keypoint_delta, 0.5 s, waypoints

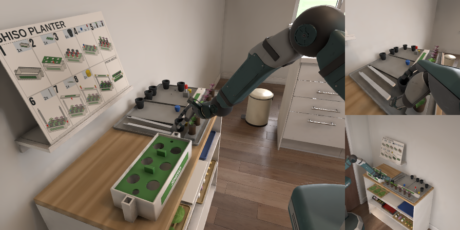R 13 502 806, -69 72 9, 13 0 99, 40, tips 15 9 125, 15 85 125, 6 43 74. Base. Camera 1438, -2 51 86, 100 4 0

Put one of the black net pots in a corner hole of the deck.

R497521498501499503499499492t500503500i500495500m500500501 B500500500
